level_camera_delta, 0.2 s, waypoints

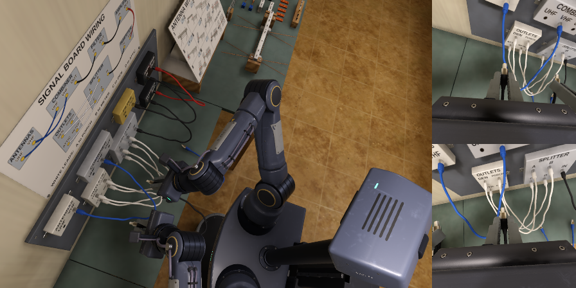R -55 861 239, -59 80 13, 36 12 92, 12. L -88 849 111, -54 79 30, 22 -21 95, 12. Base. Camera 1985, 14 91 40, 99 -15 0

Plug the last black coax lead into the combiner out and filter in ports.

R489493552499499500488 L489496553500503501488 B500500500
